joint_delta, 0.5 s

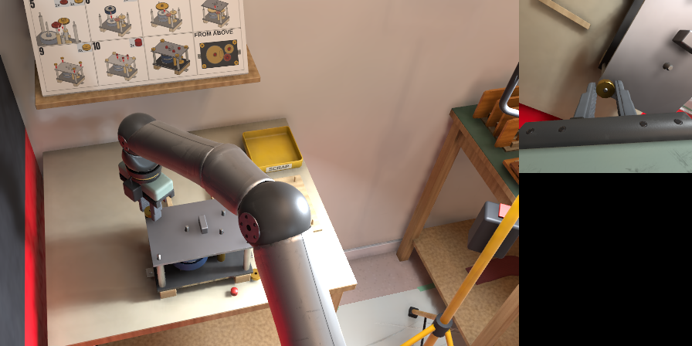R joints 12 42 21 73 -15 67 85, 661 -3 153, 0 0 -100, -97 -25 0, 26. Torso joints 533. Base. Camera -40 268 1100, 52 -41 -74, -56 -82 6

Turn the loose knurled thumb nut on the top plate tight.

R486493473504521496601510 B500500500
